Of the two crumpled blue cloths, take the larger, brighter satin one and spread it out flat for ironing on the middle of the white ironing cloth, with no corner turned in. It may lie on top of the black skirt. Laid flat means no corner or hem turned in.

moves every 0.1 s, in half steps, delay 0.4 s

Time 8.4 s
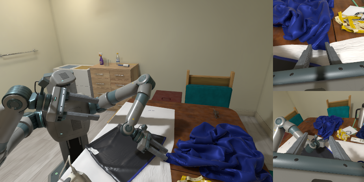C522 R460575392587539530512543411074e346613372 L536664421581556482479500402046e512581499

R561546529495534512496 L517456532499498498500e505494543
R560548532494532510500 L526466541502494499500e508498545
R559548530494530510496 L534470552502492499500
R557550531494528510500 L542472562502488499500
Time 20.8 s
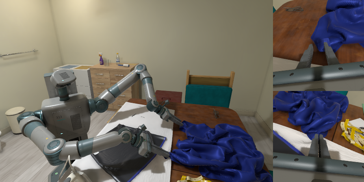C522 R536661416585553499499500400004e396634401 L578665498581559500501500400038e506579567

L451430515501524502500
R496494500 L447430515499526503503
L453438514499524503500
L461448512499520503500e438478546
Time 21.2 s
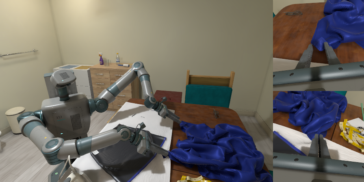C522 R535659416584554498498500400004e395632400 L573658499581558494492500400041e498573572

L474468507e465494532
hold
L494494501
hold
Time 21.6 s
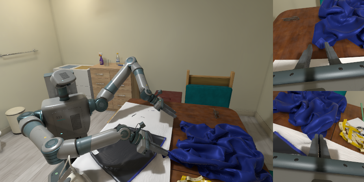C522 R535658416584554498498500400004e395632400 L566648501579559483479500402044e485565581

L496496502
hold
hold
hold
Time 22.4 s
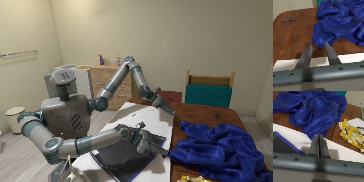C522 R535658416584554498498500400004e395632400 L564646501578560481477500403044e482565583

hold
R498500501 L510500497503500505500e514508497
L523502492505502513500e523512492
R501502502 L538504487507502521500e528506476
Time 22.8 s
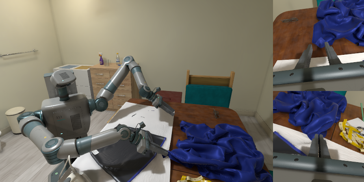C522 R535658416584554498498500400004e395632400 L564646501578560481477500403044e482565583

R503504501 L545506483505502527500e535506468
R504504503499500498500 L551506482507502530500e545514465
R503504501 L554506478508504532500e552520461
R504504503 L554508478508504532500
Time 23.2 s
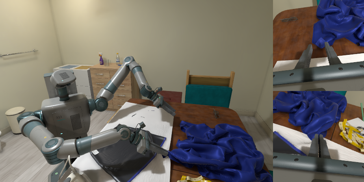C522 R535659416584554498498500400004e395632400 L567646501574565482476501403044e484566582

R504506503 L552510479507504530500
R504506503501500497500 L550518478505504527500
R504506503 L548526479506506524500
R505506502501498497500 L543538482505506522500
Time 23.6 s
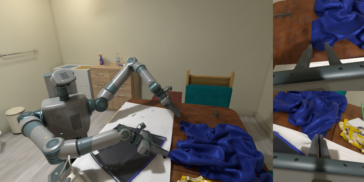C522 R536660416584554498498500400004e396633401 L576648497561577485475501403044e491568576

R505506502 L535548486506506520500
R504506503499498498500 L520554491504504516500e544542472
R504506503 L507554496503502510500
R502506504499500498500 L496548500501502506500
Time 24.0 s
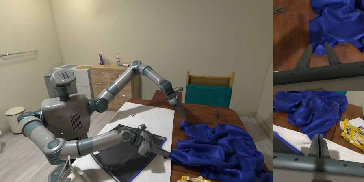C522 R537662416585553499498500400004e396634402 L585653494547587486472500404044e501574569

R502506504501500497500 L492540502502500504478
R502506504 L493526504500500500500
R501506502501498497500 L492514502498500496467
R501506502 L492504502498500492500
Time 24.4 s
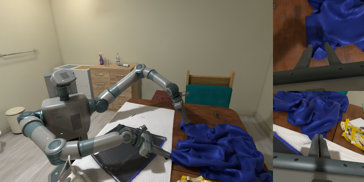C522 R538663416585552499499500400004e397635402 L587661493542590487470500404044e507580566

R501506502499498498500 L495498503497500490495
R501508502499498498500 L496496502497500490500
R501508502 L498496501497500490500
R501506502501498497500 L498494501497500490500
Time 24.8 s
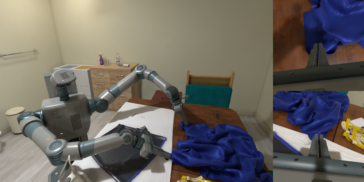C522 R539665416586551500500500400004e397637402 L586665493543589487470500405002e507581567

R501506502501498497510 L496492500497500490500
R498504501501498497507 L496490502496500488500
R498504501498500496506 L496486502494500485500
R496502500 L495478503494500480500
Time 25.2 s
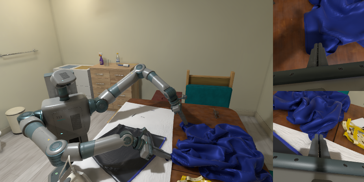C522 R539666416586551500500500400004e397638403 L586665493547587485470500405002e505579568

R496502502498500496512 L491470505494498476500
L486462507492496472500
R498498501500500500512 L479458511491496471500
R498498501501500502500 L474462511490496469500
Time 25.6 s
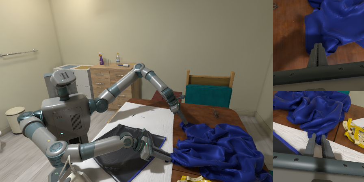C522 R540667416587549501501500400020e397640403 L586663493554583483470500405002e503577570

L471468513491496471500
R496496502501500502500 L467480515491496471500
L461488516492496472500
R496492500 L454498520493496474500
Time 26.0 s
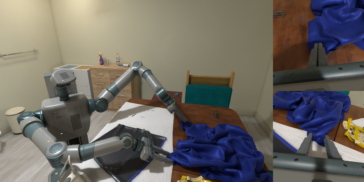C522 R540667416587549501501500400044e397640403 L584657495566572481472500404002e498574574

R496490500 L452506521494496476500
R496488500 L457512518494496480500
R494488501 L466516513496496484500
R494486501 L480526506498496488500
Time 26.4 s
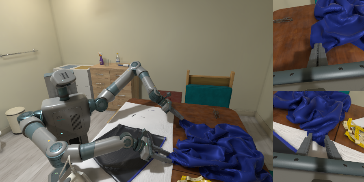C522 R540667417587550501501500400044e397640403 L578655497577560480474500403002e496577582

R491484500 L494538501498496492500
R491482500 L503544496500496496500
R489480501 L507544496499496498520
R488476502501502502500 L505534497500498500500
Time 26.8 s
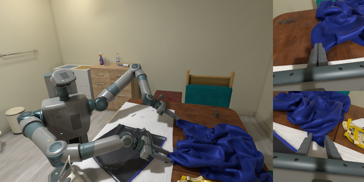C522 R539665416587550501501500400044e396639402 L572659499583551480477500403002e497583586

R485474501 L504522498500498504532
R485472501 L502508499502500508500
R485474501498502501500 L502496499502500508500
R485476501 L497480499502500508500
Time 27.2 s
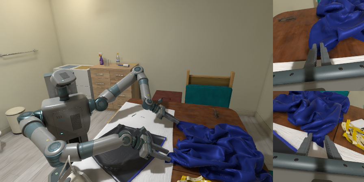C522 R538663416587550501501500400044e396637401 L573666499584550481478500402035e502589584

R485478501 L494464501502500508500
R488480502501500502500 L490454503
R490482503501500502500 L489452501501500506500
L492464502
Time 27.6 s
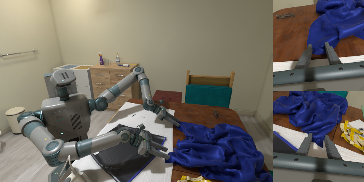C522 R536659416586551500500500400044e395634400 L574666499582554482478500402044e502588583

hold
hold
hold
hold
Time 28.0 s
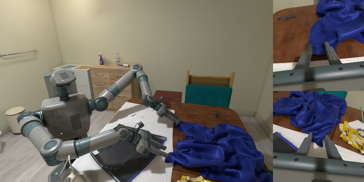C522 R534657417586551499499500400044e394633399 L573659499580557482479500402044e498582583

hold
hold
hold
hold
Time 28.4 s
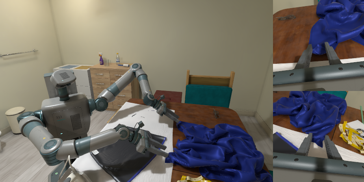C522 R535657417586552499499500400044e394633399 L573659499580557482479500402044e497581583

hold
L498490501501490502500
R498500501 L499484503501482502504
R500502500 L502478504500472504500
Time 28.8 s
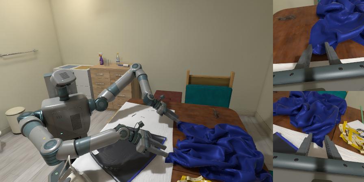C522 R534657417586552500499500400044e394633399 L573659499580557482479500402044e497581583

R502502499499500498500 L504478507501466506500e530504459
R503502501 L504480507499462507500
R503502501499500498497 L502486508499460507503
R504502503 L502490508499458507500
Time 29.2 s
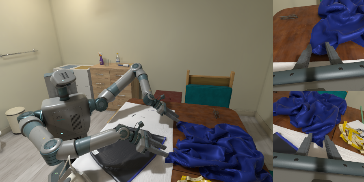C522 R535657416586552499499500400044e394633399 L573656499581559491488500401048e499580580

R504502503 L502492508499458507500
R504502503501500497500 L502492508499456507500
R503502501 L502494508497454508503
R503504501 L502494508497454506500
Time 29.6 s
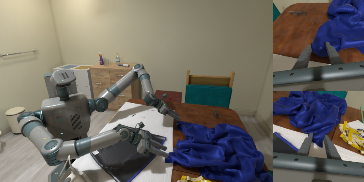C522 R535658416586551499499500400041e394633400 L574655500579562506508500400051e504581573

R502504499 L502496508497454506500
R503506501 L501496506498456505500
R503504501499500498500 L501498506498456505500
R504504500 L501498506498458505500
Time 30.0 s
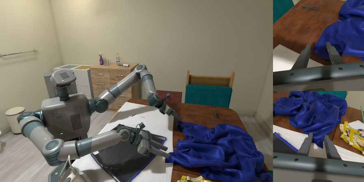C522 R537659417587550500499500400041e395634400 L575654501571566527536500407054e509581563

R504504500 L501500506496456505503
R503504501501500497500 L501502506496456505500
R503506501501500497497 L502504504495454503500
R503506501 L502506504496454502500
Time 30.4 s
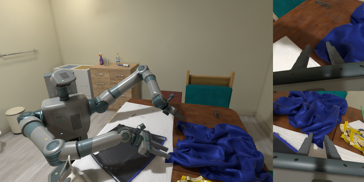C522 R537660416587550499499500400041e395635401 L575654502561568540555500416054e512579552

R503506501499500498500 L501508502496456502500
R501504502499500498500 L500510504496458502500
R501506502 L499512503496464502500
R501506502501500497500 L497516504498470501500
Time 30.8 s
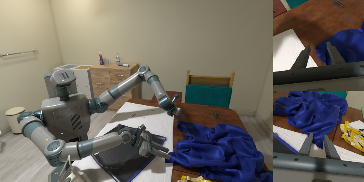C522 R538661416587549500499500400038e396637401 L576655503548570553574500433057e514579542

R501508502 L496520502498478501500
R501508502500498496500 L495530503500482500500
R501508502 L495538503500486500500
R500508500 L496540502499488498500
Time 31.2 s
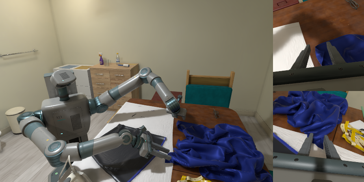C522 R539663416588548499499500400038e396638402 L577657503535572561587500450057e516580534

R500508500 L495536503
R500508500501500497500 L487522505
R499508503 L477506508
R499506503501498497500 L471490509
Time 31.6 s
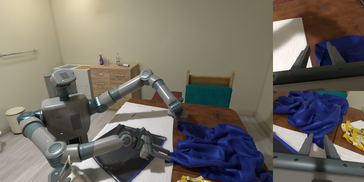C522 R540664416588547500500500400038e396640402 L576663504529572564591500459057e517583530

R498506501499498498500 L468478508
R498506501 L464472510
R498504501499500503488 L466472509501498502481
R498502501500500504500 L474478507503498501500
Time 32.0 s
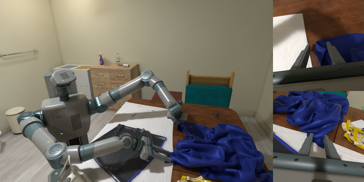C522 R540666416589546501500500400038e396641402 L574666504528572564592499460057e518584531

R499498503499500507480 L488484502504500500471
R498498501499500507500 L502492499505500497500
R496496502499500507493 L509496495505500497483
R496494502501500506493 L512498496502500499500
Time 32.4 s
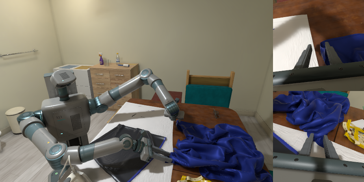C522 R540667416589546501501500400026e396642402 L569662506528572564592500460038e516582534

R496494502500500504495 L512500496498500501500
R498494501500500504500 L508500498495502503500
R498494501500500504500 L504500500492504502500
L500498500493502499500
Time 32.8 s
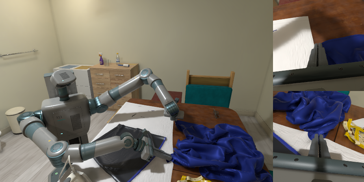C522 R540667416586550501501500400002e398639404 L570661505529570566592500460002e516581532

R496496502499500503500 L498494501495500496500
R494492501499500503500 L495488503495498491500
R491486500499502503500 L493484504495498487500
R487476500 L490476507492498484500
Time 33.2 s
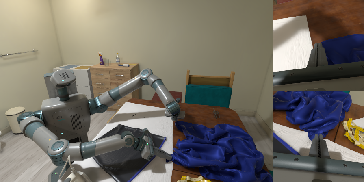C522 R541667416585552501501500400002e398638404 L571662505529572563591499459002e517582534

R482466500499504503500 L487470509492500481500
R479462500 L485466510492500481500
R477460499501504502500 L485464510492500481500
R478464498e489472488 L487468509493498483500
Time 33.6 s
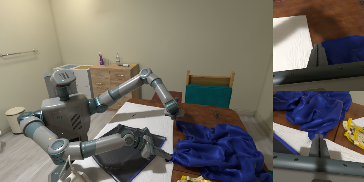C522 R540665416584553500500500400002e398636404 L571660505532572561591493460002e516581537

R481470499500504500500e494476492 L488472507495498487500e492494520
R487480500 Le497498511
hold
R497494499500500500500 L498494501499500498500
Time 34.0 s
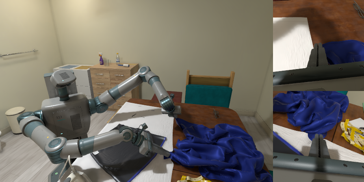C522 R537659416584554499498500400002e397632402 L569655506540571558590482461002e513578543

R498496501
L496496502
hold
hold
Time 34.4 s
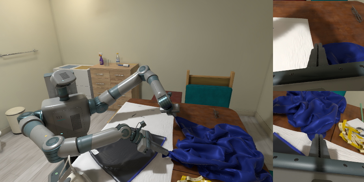C522 R536657416584555498497500400002e396630401 L568653507542571557590478461002e513578544

hold
R496496502
R496494502 L498494501
R496488502e504494503 L498488501e502492495
